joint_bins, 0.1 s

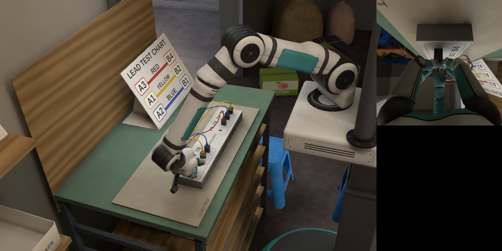R joints -43 57 89 147 -72 -61, 483 216 97, 0 -71 -70, 58 -57 58, 22, tips 0 -12 144, 11 -3 145, 14 19 147, 13 -17 93, -23 -8 147. Torso joints 810. Base. Camera -49 1282 1122, 36 -73 -58, -91 -40 -8

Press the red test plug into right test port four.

128 129 127 128 128 128 52 128 126 129 130 126 129 128 128 128 128 128 128 128 128 128 128 128 128 128
